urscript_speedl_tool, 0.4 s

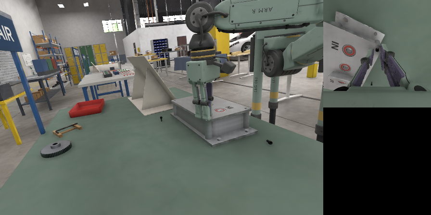R 106 185 491, 0 100 0, -73 0 -68, 18. Base. Camera 1139, -4 30 95, 99 12 0

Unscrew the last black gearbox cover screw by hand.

speedl(in_tool([0.003, -0.006, 0.000, 0.00, 0.00, 0.82]), a=5)
rq_move(217)
set_base([0.000, 0.000, 0.000])
